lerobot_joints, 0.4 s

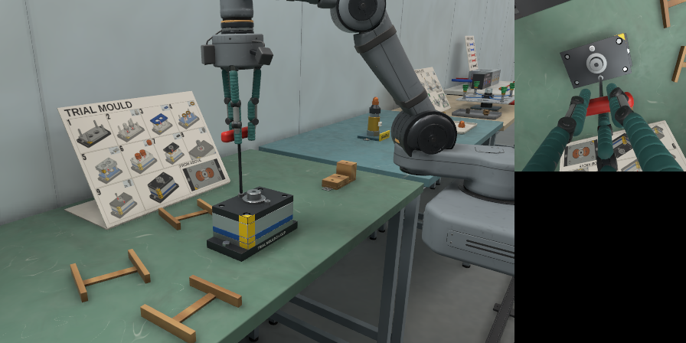R joints -15 -25 25 61 -38 116 -26, 501 284 225, -2 0 -100, -45 89 1, 29. Torso joints 697. Base. Camera -65 922 411, 60 -74 -30, -77 -63 -1
{"j1.pos": -15.0, "j2.pos": -24.5, "j3.pos": 24.9, "j4.pos": 61.4, "j5.pos": -38.2, "j6.pos": 116.2, "j7.pos": -26.0, "grip.pos": 23, "t1.pos": 696.5, "forward.pos": 0.0, "left.pos": 0.0, "turn_left.pos": 0.0}

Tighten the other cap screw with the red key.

{"j1.pos": -15.9, "j2.pos": -23.5, "j3.pos": 24.3, "j4.pos": 63.4, "j5.pos": -37.0, "j6.pos": 113.7, "j7.pos": -9.5, "grip.pos": 16, "t1.pos": 696.5, "forward.pos": 0.0, "left.pos": 0.0, "turn_left.pos": 0.0}
